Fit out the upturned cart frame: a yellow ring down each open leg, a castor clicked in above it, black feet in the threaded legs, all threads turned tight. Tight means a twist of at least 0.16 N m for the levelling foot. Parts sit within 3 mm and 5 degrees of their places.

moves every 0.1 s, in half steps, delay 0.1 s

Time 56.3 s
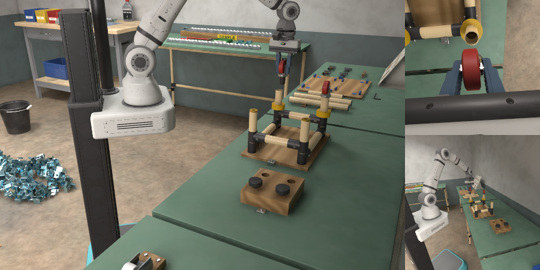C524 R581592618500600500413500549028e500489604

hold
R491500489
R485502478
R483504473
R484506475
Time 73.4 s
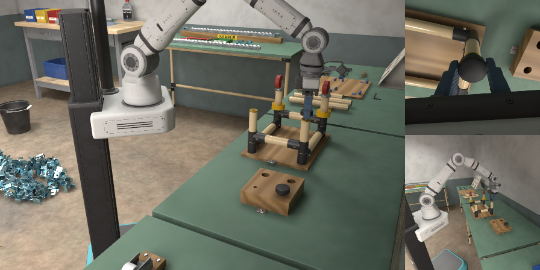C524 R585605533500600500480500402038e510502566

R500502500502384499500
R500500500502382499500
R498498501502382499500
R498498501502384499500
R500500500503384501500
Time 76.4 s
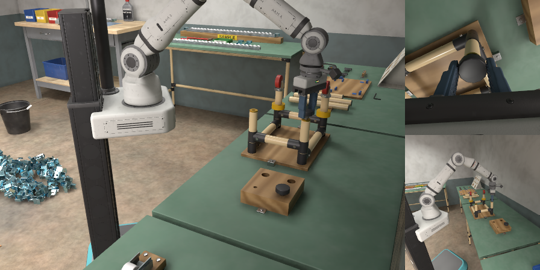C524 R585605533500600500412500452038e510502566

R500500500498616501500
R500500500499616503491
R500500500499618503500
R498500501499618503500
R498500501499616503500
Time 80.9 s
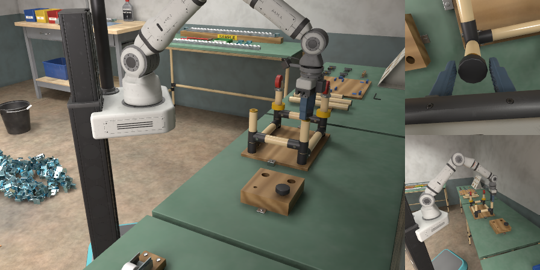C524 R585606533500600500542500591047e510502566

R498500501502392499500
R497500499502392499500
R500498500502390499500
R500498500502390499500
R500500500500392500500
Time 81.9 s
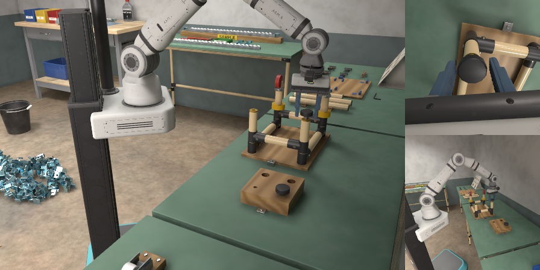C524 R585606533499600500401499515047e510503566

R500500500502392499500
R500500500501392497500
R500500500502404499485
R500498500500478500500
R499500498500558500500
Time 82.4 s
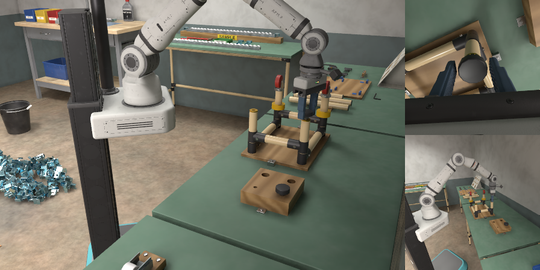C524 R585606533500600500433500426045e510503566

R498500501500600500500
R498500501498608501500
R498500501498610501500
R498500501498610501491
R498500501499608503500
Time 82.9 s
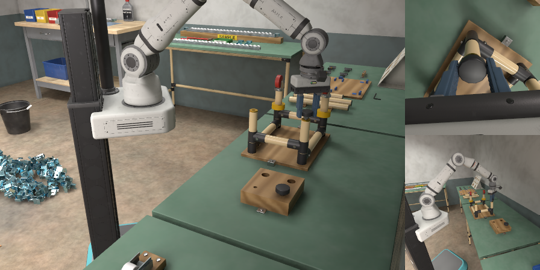C524 R585606533500600500400500495038e510502566

R498500501499608503500
R498500501499610503500
R498500501499610503500
R498500501499608503500
R500500500499608503500
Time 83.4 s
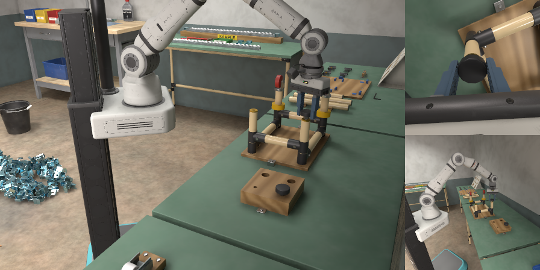C524 R585606533501600500440501580038e510502566

R500500500499610503500
R500500500498610501500
R500500500498610501500
R500500500498610501500
R500500500498608501500
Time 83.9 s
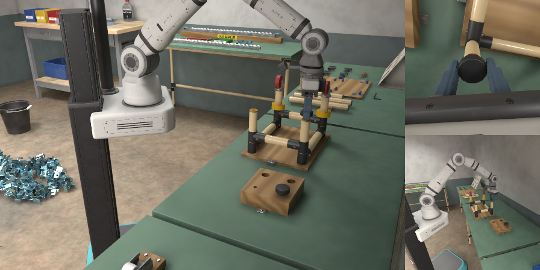C524 R585606533500600500533500594038e510502566

R500500500498608501500
R500500500497610502500
R500500500497610504500
R500502500497608504500
R498502501497608504500
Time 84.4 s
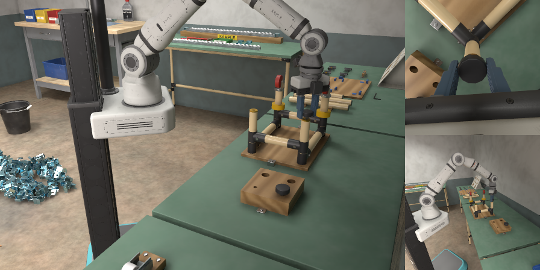C524 R585606533501600500599499516038e510502566

R498502501498610505500
R498502501500610504500
R498502501500608504500
R498502501500608504500
R498502501502610503500
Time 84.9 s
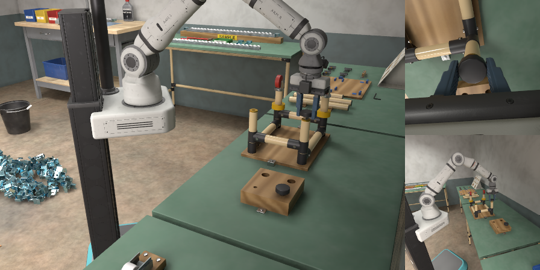C524 R585606533501600499569499427038e510502566

R498502501502610503500
R498502501501610502500
R498502501501602502500
R498502501501566502500
R498502501501526502500
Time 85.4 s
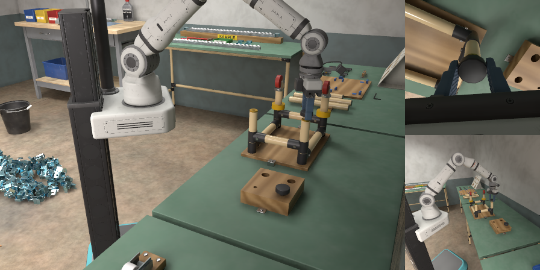C524 R585606533500600499489499401038e510502566

hold
hold
R498502501503456501510
R500500500503412501509
R500500500503392501500
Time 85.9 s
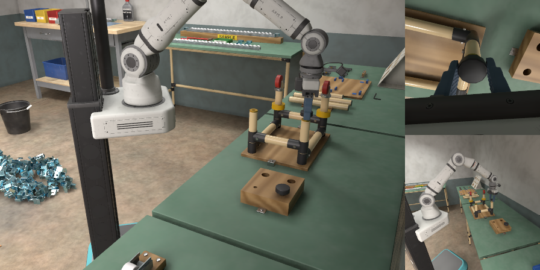C524 R585606533500600499497499400041e510503566

R500500500502390499500
R498500501502390499500
R498498501502390499500
R500498500502392499500
R500500500502392499500
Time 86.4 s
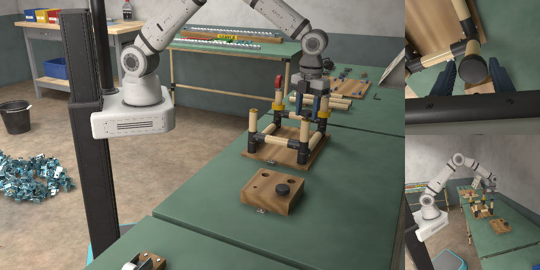C524 R585606533500600499575500434047e510502566

R500500500502392499500
R500500500503390501500
R500500500502390499500
R500500500502392499500
R499498498502392499500
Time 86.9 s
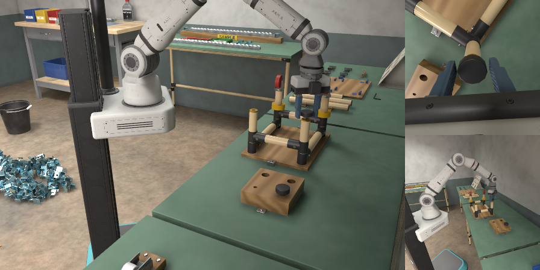C524 R585606533500600500597500526047e510503566

R499500498500392500500
R500500500500390500500
R501500502502390499500
R500500500502392499500
R499500498502392499500
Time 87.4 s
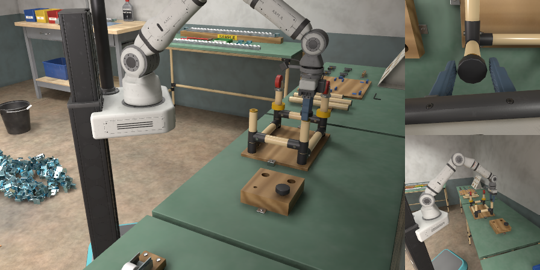C524 R585606533500600500533500594047e510503566

R500498500502390499500
R500498500502390499500
R498500501500392500500
R500500500500392500500
R500500500502392499500
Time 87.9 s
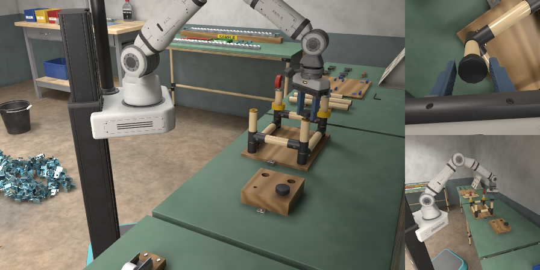C524 R585606533500600500441500580047e510503566

R500500500502392499500
R500500500502390499500
R500498500502390499500
R500500500502392499500
R500500500502392499500
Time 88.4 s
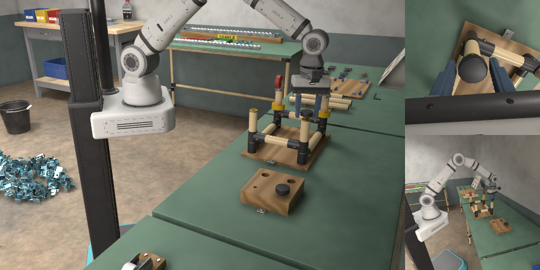C524 R585606533499600500400499495047e511503566

R498500501502390499500
R500500500502404499485
R500500500499478498500
R500500500499558498500
R498498501498600501500
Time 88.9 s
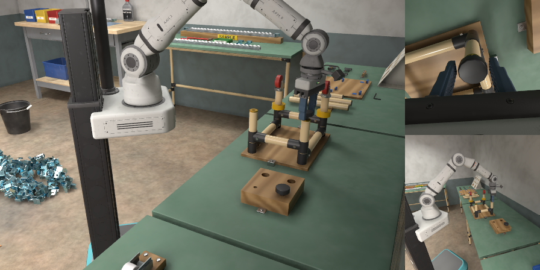C524 R585606533500600500429500429043e510503566

R500498500498610501500
R500498500500610500500
R500498500498610501492
R500498500498608501500
R500498500498608501500
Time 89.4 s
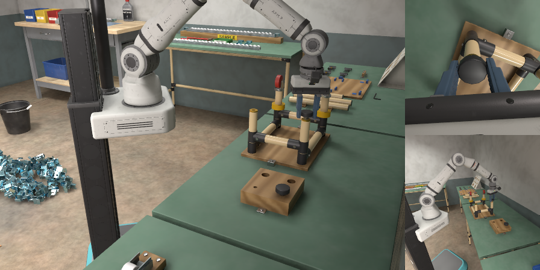C524 R585606533500600500403500525038e510503566

R500498500498610501500
R500500500498610501500
R500500500499610503500
R500500500499608503500
R500500500498608501500
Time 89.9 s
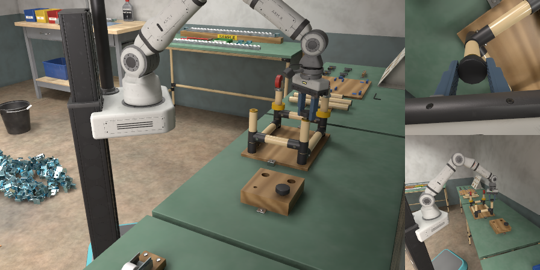C524 R585606533500600500457500591038e510503566

R500500500498610501500
R500500500498610501500
R500500500498608501500
R500500500498608501500
R500500500497610502500
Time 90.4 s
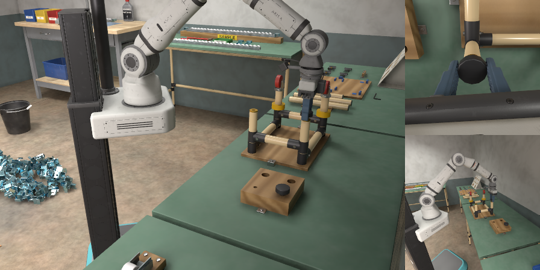C524 R585606533500600501551499586038e510503566

R500500500497610504500
R500500500497608504500
R500500500497608504500
R500500500498608505500
R500500500498610505500
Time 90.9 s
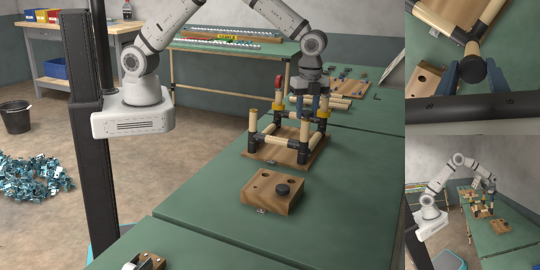C524 R585607533502600500600498506038e510502566

R500500500500610504500
R500500500500610504500
R500500500500608504500
R500500500500608504500
R500500500501610502500
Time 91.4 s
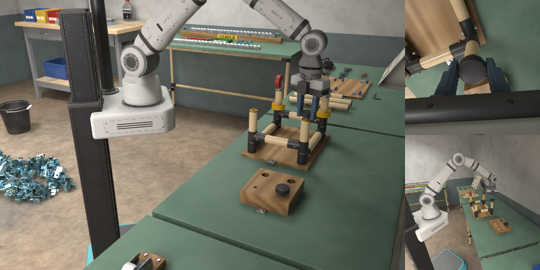C524 R585607533501600499561499421038e510502566

R500500500501610502500
R500500500501602502500
R500500500500566500500
hold
hold
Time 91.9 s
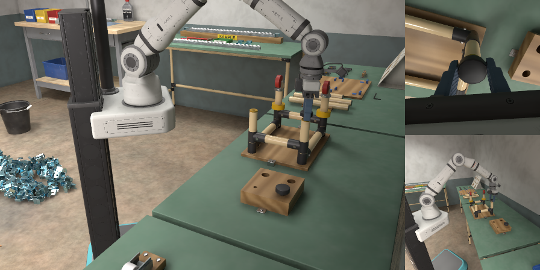C524 R585607533500600500479500402038e511503566

hold
R500500500502456499510
R500500500502412499509
R500500500502392499500
R500500500502390499500
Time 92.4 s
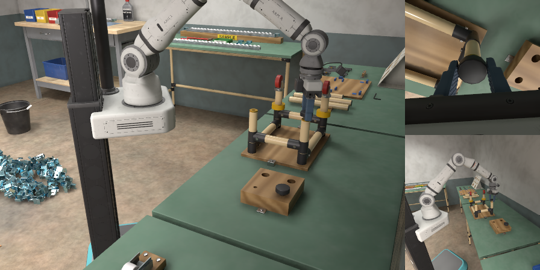C524 R585607533500600499517499401047e511503566

R500500500502390499500
R498500501502390499500
R500500500502390499500
R500500500502390499500
R500500500502390499500
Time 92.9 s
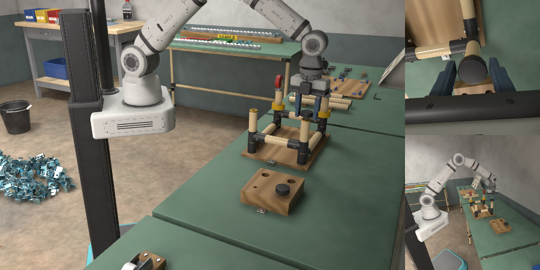C524 R585607533500600500587500451047e510503566

R500500500500390500500
R499498498500390500500
R500498500502388499500
R500500500502388499500
R498500501502390499500
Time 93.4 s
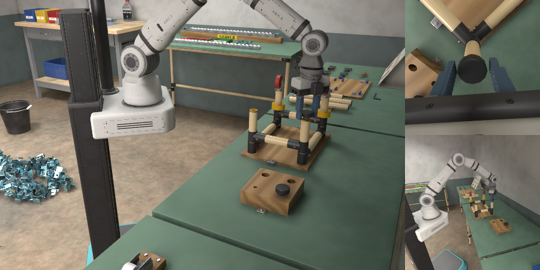C524 R585607533500600500589500546047e510503566

R498500501500390500500
R500500500500390500500
R500500500502390499500
R500500500502390499500
R499498498502390499500
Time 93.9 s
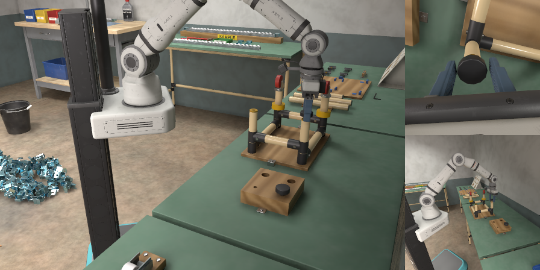C524 R585607533500600500500500600047e510503566

R500498500500404500482
R500500500500478500500
R500502500498558501500
R500500500498602501500
R500500500498610501500
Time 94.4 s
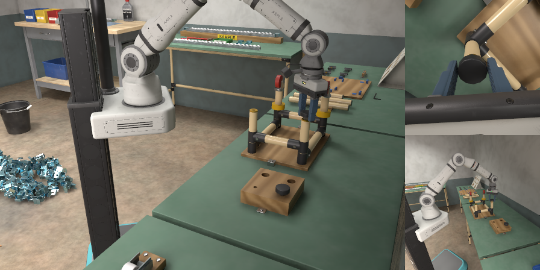C524 R585607533500600500481500598038e511503566

R500500500498610501500
R500500500498610501500
R500500500498610501500
R500500500497610502500
R500500500497610502500
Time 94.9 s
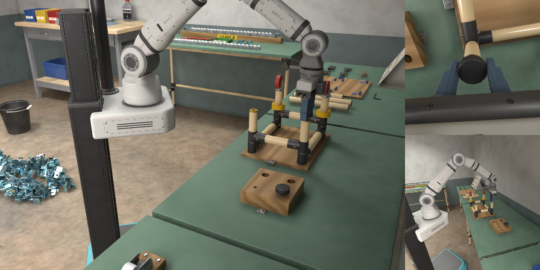C524 R585607533500600501564499577038e510503566

R500500500497610504500
R500500500497610504500
R500500500497610504500
R500500500498610505500
R500500500498610505500
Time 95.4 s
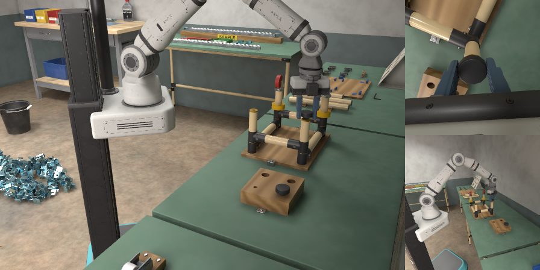C524 R585607533502600500599498489038e510502566

R500500500500612504500
R500502500500612504500
R500502500502612503500
R500502500502612503500
R500502500501614502500
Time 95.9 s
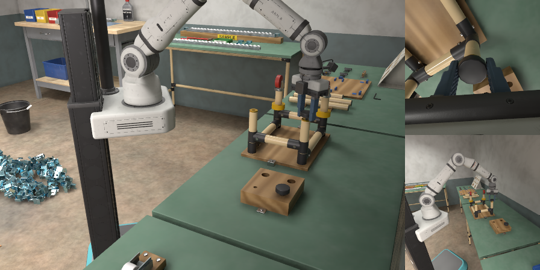C524 R585607533501600499546499411039e510503566

R500502500498608501500
R500502500500572500500
R500502500500532500500
hold
hold
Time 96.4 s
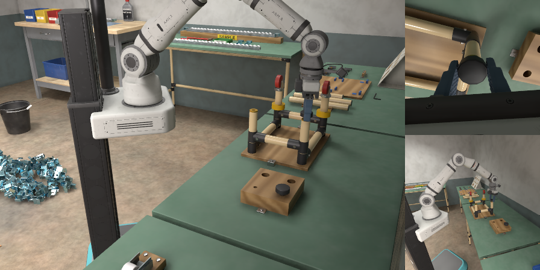C524 R585607533500600500481500402038e511503566

R500498500500506500522
R500496500
hold
hold
hold
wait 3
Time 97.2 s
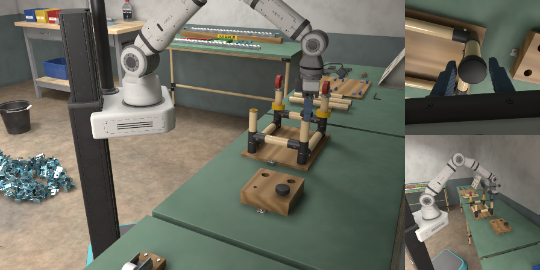C524 R585606533500600500479500402055e510503566

hold
R498484501
R499466498
R499442494497494495500
R497428483492484486500
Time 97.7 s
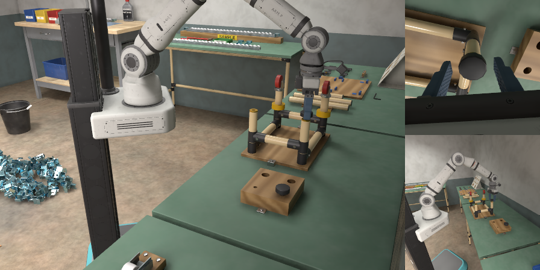C524 R585603533500600500478500402060e509502566

R485438458485468477500
R474462430476454470500
R469494416471442473500
R468516419468434479500
R470532427464426493500
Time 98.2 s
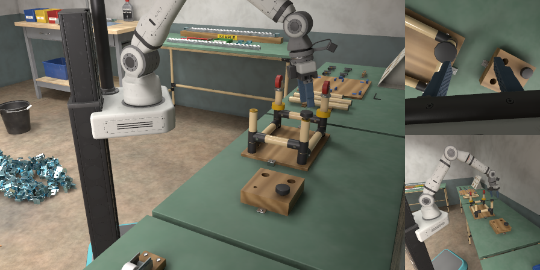C524 R580592518524596487514483403060e494491566

R471536432460420502500
R471538436460416511500
R470538439462414519500
R471540441467412528500
R469544442475414533500
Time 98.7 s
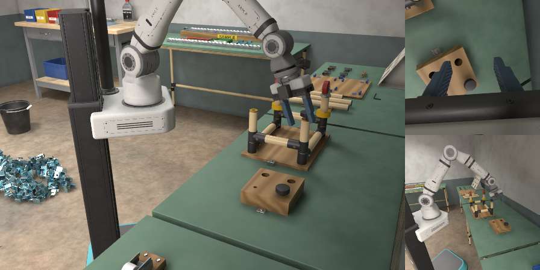C524 R574601502533592476569460440060e493492560

R467546441483418535500
R465548442491420537500
R462552441503426537500
R461556439512436537500
R462554441518450531500
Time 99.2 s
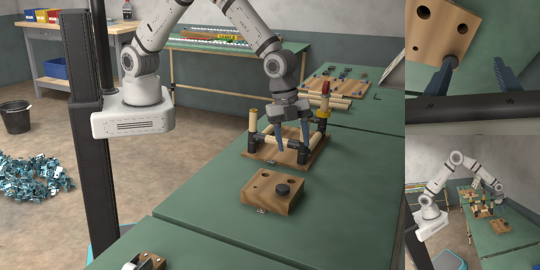C524 R565613487518597483598483509060e498502547

R465550446519462526500
R472538458514476517500
R482526471509486508500
R492512486505494504500
R497504495501498502500
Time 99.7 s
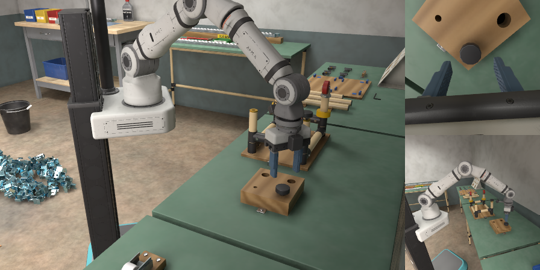C524 R557625474500600500592500539060e502520532

R500500500
hold
hold
hold
R500514500
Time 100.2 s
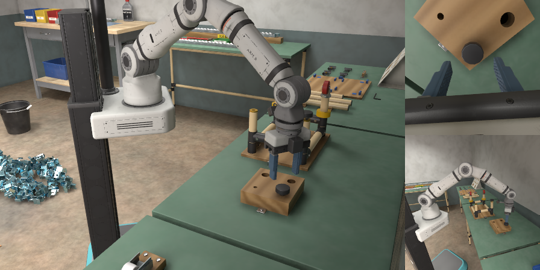C524 R557625474500600500592500539060e502520532

R498532501
R498550501
R500554500
R500548500
R500534500
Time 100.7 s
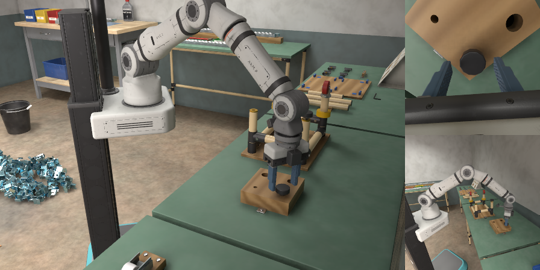C524 R557636474500600500592500539060e505526530

R498518501
hold
hold
R500498500500500500472
R500500500
hold
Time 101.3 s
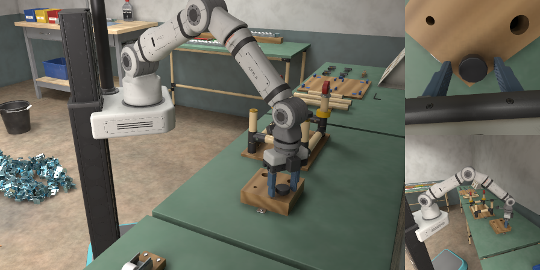C524 R557639474500600500592500539059e505527529

hold
hold
R500500500
hold
R500500500500500500491
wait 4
R500484500
R500464500
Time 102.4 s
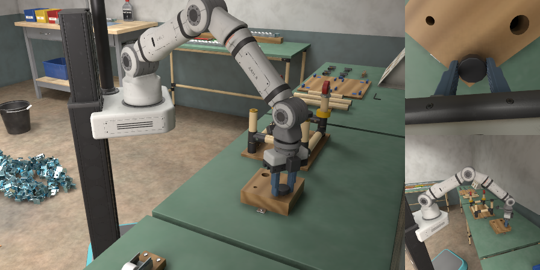C524 R557638474500600500592500539038e505526530

R500436500500496500500
R498418505500490500500
R496406525500472500500
R490406552500452500500
R487418574502428499500
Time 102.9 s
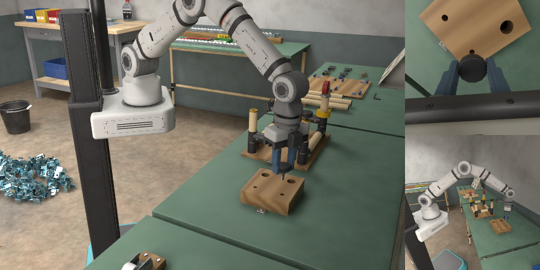C524 R556617479500600499583500556038e500512537

R486434586502412499500
R487452583502404499500
R488462576500400500500
R487470567501400502500
R490474563503398501500
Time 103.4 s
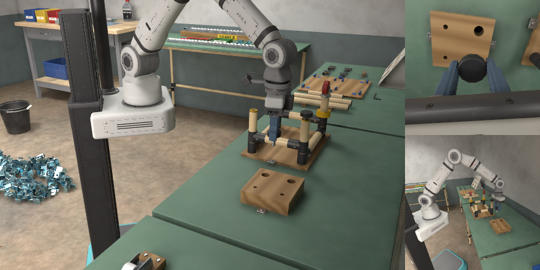C524 R552605499500600499513501599038e493496551

R489478559502398499500
R491480558502398499500
R490482556502400499500
R490484556502400499500
R490484556502398499500
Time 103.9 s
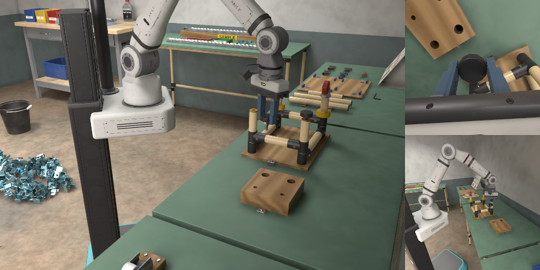C524 R550600512500600500436500577038e489490559

R490482556500398500500
R489484559500398500500
R490486563502398499500
R489484570502398499500
R487484579502400499500
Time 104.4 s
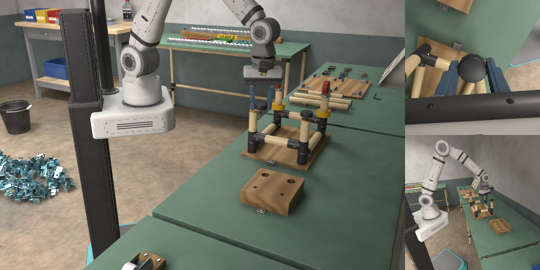C524 R547596528500600500400500496038e484484569

R482486590502402499500
R481488600502408499500
R483496599500426500500
R485506587501446502500
R490516560503464501500
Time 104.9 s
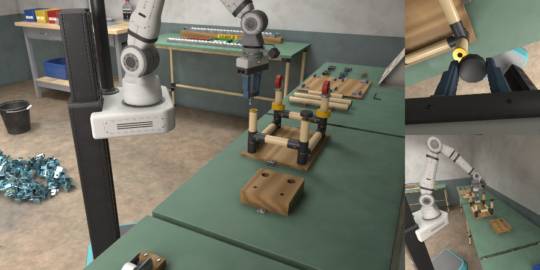C524 R542594552500600499432499427038e476478581

R495520535503480501500
R496514514502490499500
R499506503
R500500500500500500500
hold
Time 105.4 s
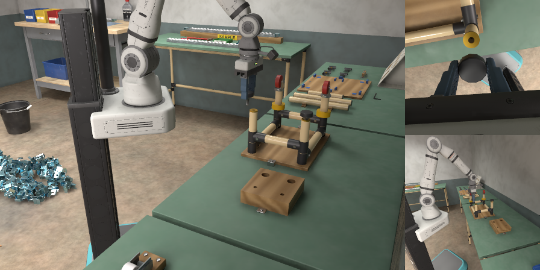C524 R541597559500600500443500418038e475478583

hold
R509500492
R517502486
R522504483
R521506484
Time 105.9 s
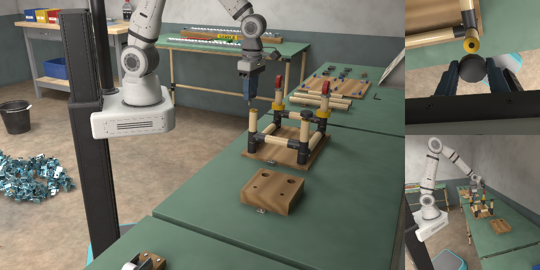C524 R544598557500600500442500418038e478479582

R516506488
R508508493
R503508498
R500508500
R500508500
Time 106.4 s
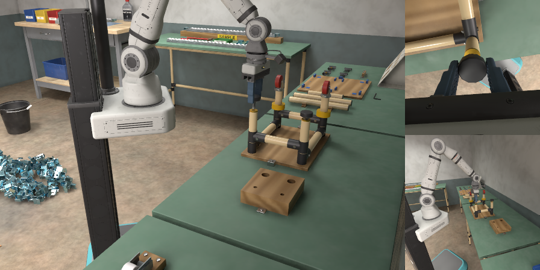C524 R546600555500600500442500418038e481480581

R500510500
R500510500
R500508500
hold
R500502500
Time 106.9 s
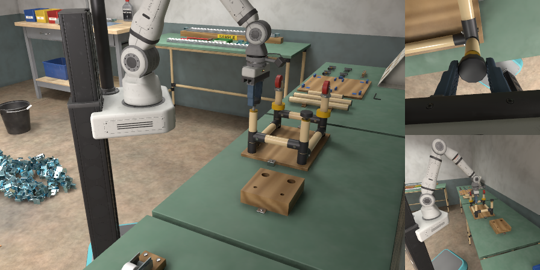C524 R546602555500600500442500418038e482481580

hold
hold
R500508500
R499514498
R499516498
